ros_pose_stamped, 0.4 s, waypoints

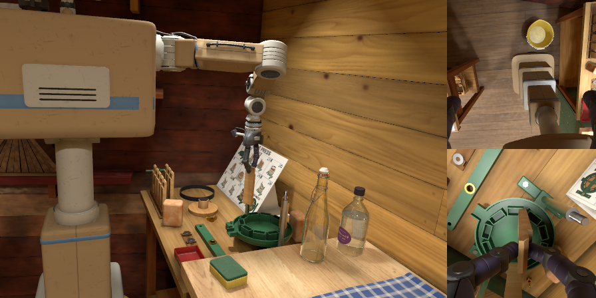R 77 -595 1077, 1 -1 -100, 60 -80 2, 4, tips 0 -9 145, 0 11 146. L 390 123 1494, 0 0 -100, 0 -100 0, 126, tips 0 75 146, 0 -74 147. Base. Camera -1060 -61 1476, 91 -34 -25, -33 -94 6
right_pose: {position: {x: 0.0770, y: -0.5946, z: 1.0767}, orientation: {x: 0.948, y: 0.318, z: 0.003, w: 0.008}}
right_gripper: {position: 0.0037}
right_thumb: {thumb_x: 0.0000, thumb_y: -0.0090, thumb_z: 0.1448}
right_index: {index_x: 0.0000, index_y: 0.0112, index_z: 0.1456}
left_pose: {position: {x: 0.3898, y: 0.1228, z: 1.4936}, orientation: {x: -1.000, y: 0.000, z: 0.001, w: 0.001}}
left_gripper: {position: 0.1261}
left_thumb: {thumb_x: 0.0000, thumb_y: 0.0746, thumb_z: 0.1460}
left_index: {index_x: 0.0000, index_y: -0.0741, index_z: 0.1465}
base: {forward: 0.0000, left: 0.0000, turn_left: 0.000}

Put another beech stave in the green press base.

right_pose: {position: {x: 0.0084, y: -0.6789, z: 1.0793}, orientation: {x: 0.999, y: -0.036, z: -0.005, w: 0.014}}
right_gripper: {position: 0.0000}
right_thumb: {thumb_x: 0.0000, thumb_y: 0.0098, thumb_z: 0.1349}
right_index: {index_x: 0.0000, index_y: -0.0167, index_z: 0.1297}
left_pose: {position: {x: 0.3902, y: 0.1227, z: 1.4933}, orientation: {x: -1.000, y: 0.000, z: 0.000, w: 0.000}}
base: {forward: 0.0000, left: -0.0001, turn_left: 0.000}
